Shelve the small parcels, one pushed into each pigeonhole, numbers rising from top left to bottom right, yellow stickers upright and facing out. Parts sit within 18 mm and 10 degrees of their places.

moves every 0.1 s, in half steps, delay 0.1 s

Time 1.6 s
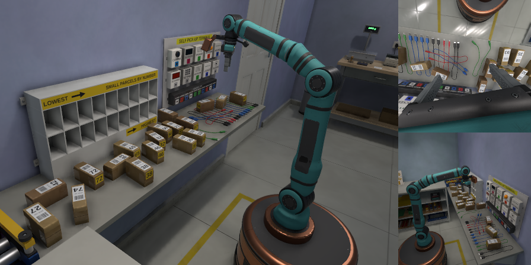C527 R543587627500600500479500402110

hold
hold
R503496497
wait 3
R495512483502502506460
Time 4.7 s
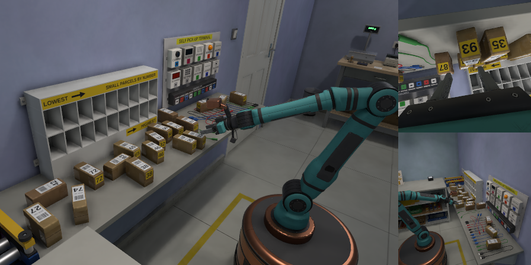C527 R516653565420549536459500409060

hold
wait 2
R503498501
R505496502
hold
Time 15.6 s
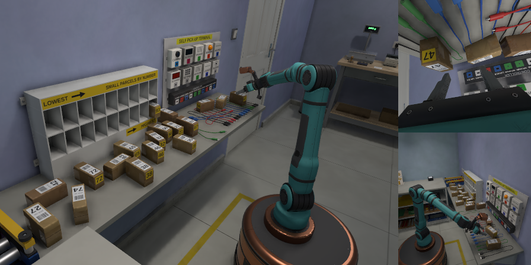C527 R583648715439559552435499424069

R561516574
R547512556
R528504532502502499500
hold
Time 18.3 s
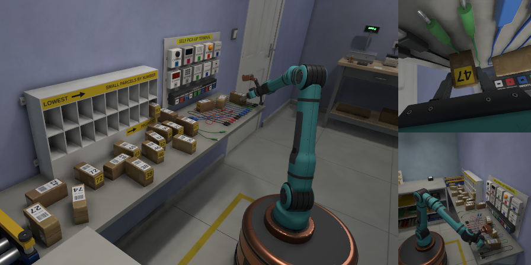C527 R590665728440560553434500425052

R500482496
R499466492
R493448483
R490440476
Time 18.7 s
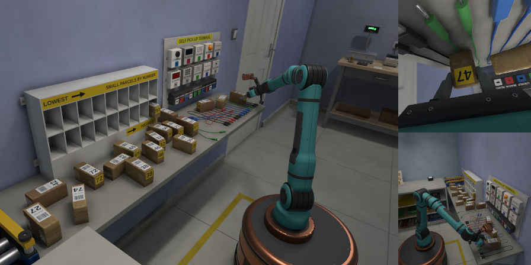C527 R590661727440561552434500425052

R489442474501498502500
R490452476
R494470485
hold
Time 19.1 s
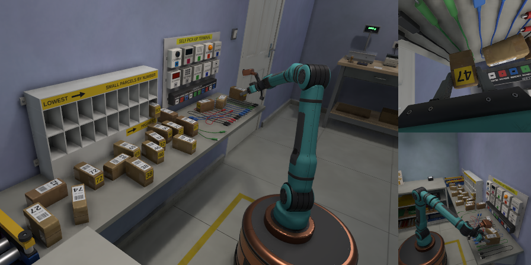C527 R588653723439560552435500424052

R500494496
hold
hold
R495478487
R487456473
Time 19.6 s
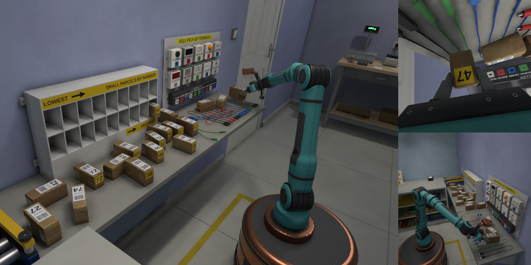C527 R587652723439560552435500424052

R474428454
R467412442
R462400434
R460394430
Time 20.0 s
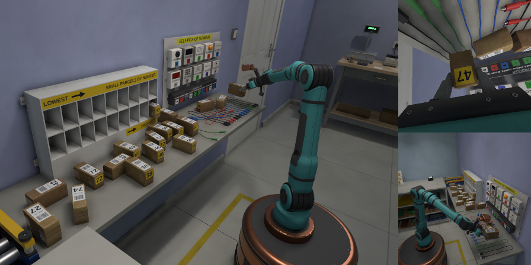C527 R583641715439560552435500424052

R459392426
R458392424
R454394422501498502500
R452396420
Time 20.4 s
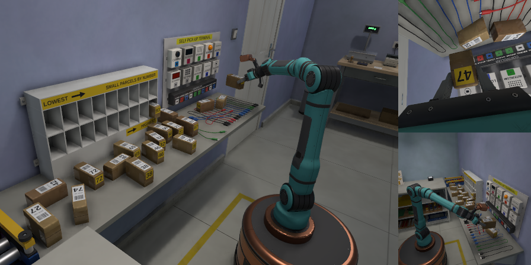C527 R575622703440560552435500424052

R447404414501496502500
R443414409
R437428401500496500500
R431444397500494500500
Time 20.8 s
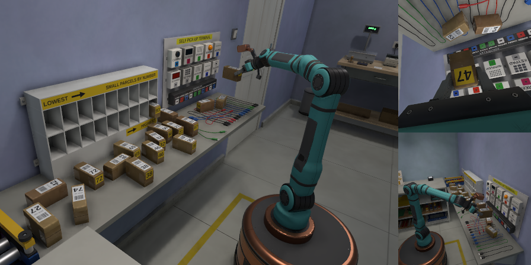C527 R565607688439560551436500423052

R427466392500492500500
R423486389501492502500
R423506389501492502500
R423514387501492502500
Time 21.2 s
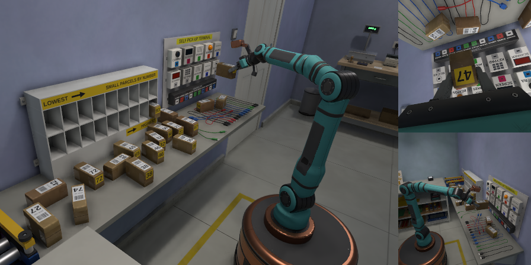C527 R552601669437560549439500421052

R423518389500492500500
R422516390500494500500
R421514388
R423512387499496503500
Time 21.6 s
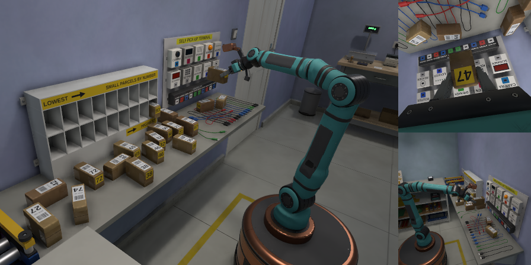C527 R538605650435560547442501419052

R423508387
R423508389498496501500
R422506390500496500500
R423506387
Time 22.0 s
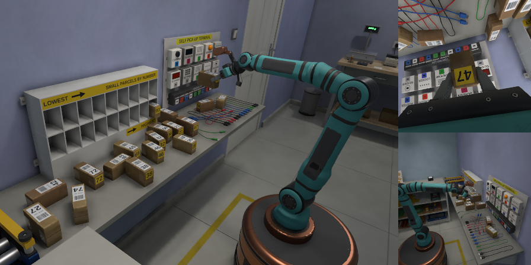C527 R524607631434560546443500418052

R423504387
R423502387
R423502389
R422502390
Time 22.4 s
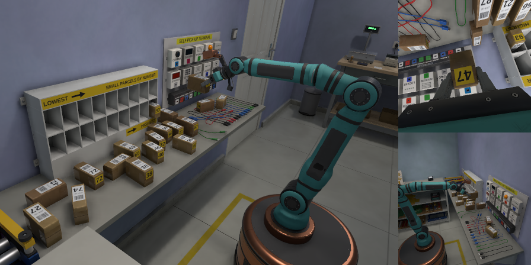C527 R510608611434560545444501417052

R422502390
R421502388
R421502388
R423502389
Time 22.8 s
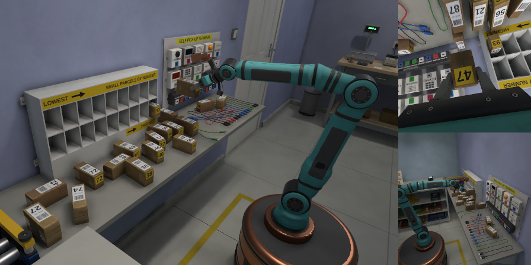C527 R496609592434560545444501417052

R427502396498496501500
R430502404
R441500421
R454500441
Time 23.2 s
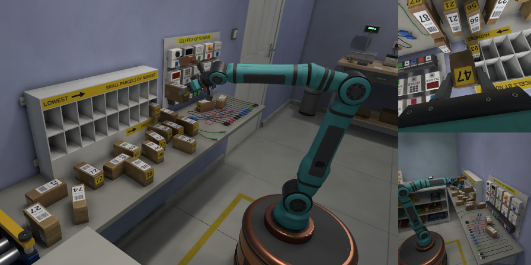C527 R483610574433560544445500417052

R473498466501500502500
hold
hold
R503498501
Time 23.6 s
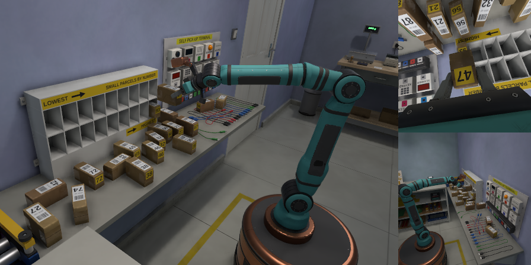C527 R478610568433560544445500417052

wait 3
R503498501
R503498503
hold
hold
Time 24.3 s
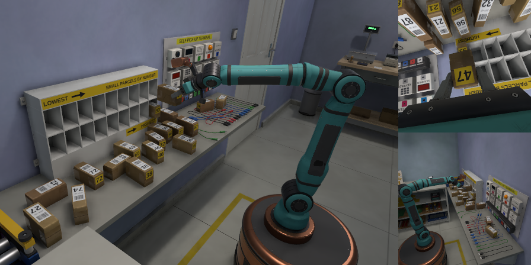C527 R478610568433560544445500417052

hold
R483498511500500500500
R463498526
R439498541
R429498549
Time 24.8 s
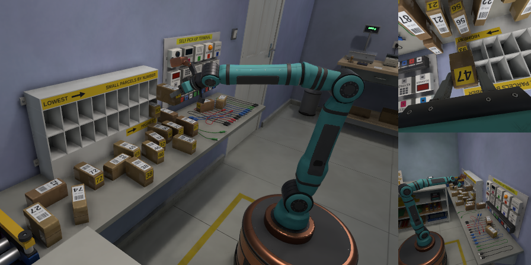C527 R474610571434560544445500417052

R426496550
R428496550
R434496545
R441496540
